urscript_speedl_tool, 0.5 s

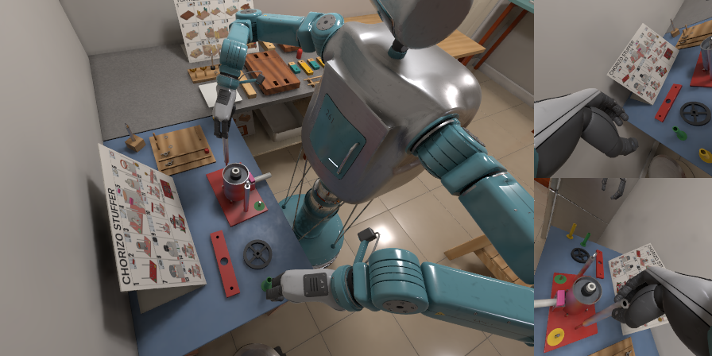R -73 588 557, -2 100 -2, -29 -2 -96, 8, tips 15 36 124, 23 59 125, 6 59 125. L 107 539 87, 0 100 0, 100 0 -1, 35, tips 15 -22 124, 21 -72 125, 4 -72 125. Base. Camera 840, 8 83 55, 99 -10 0

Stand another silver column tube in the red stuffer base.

speedl(in_tool([0.001, -0.003, 0.135, 0.00, 0.00, 0.00]), a=5) # right
rq_move(255) # right
set_thumb([0.000, 0.000, 0.000]) # right
set_index([0.000, 0.000, 0.000]) # right
set_middle([0.000, 0.000, 0.000]) # right
speedl(in_tool([0.000, 0.000, 0.000, 0.00, 0.00, 0.00]), a=5) # left
rq_move(162) # left
set_thumb([0.000, 0.000, 0.000]) # left
set_index([0.000, 0.000, 0.000]) # left
set_middle([0.000, 0.000, 0.000]) # left
set_base([0.000, 0.000, 0.000])
